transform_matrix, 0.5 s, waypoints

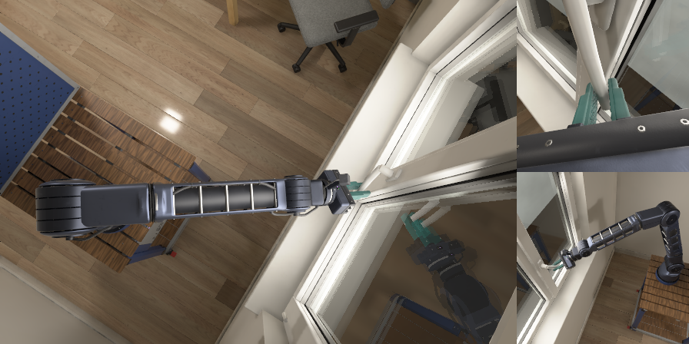R 877 404 1333, 71 54 -45, 70 -59 40, 17. Camera 679 166 2287, -8 14 -99, 85 52 1
matrix: 0.043 0.702 0.711 0.877 0.602 -0.586 0.542 0.404 0.797 0.405 -0.448 1.333; gripper: 0.017

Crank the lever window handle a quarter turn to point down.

matrix: 0.043 0.708 0.705 0.884 0.199 -0.698 0.688 0.459 0.979 0.111 -0.170 1.317; gripper: 0.000
